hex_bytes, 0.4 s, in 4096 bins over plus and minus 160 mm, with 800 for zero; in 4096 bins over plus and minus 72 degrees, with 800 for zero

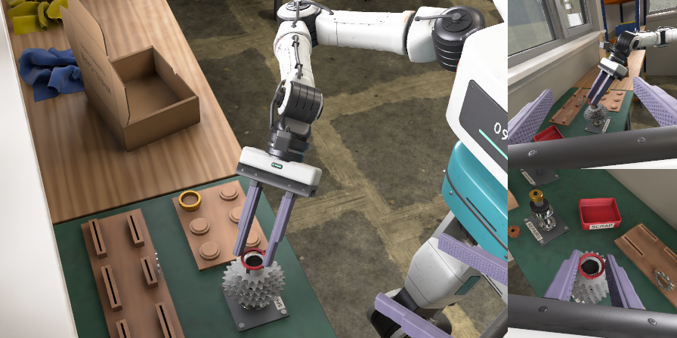R 0 957 709, -29 71 -64, -91 0 41, 41. L 213 770 539, -71 14 69, 70 4 71, 128. Camera 1099, 0 73 69, 100 0 0

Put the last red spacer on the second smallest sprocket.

7547FE8B4800800800B5B800800800800800800000
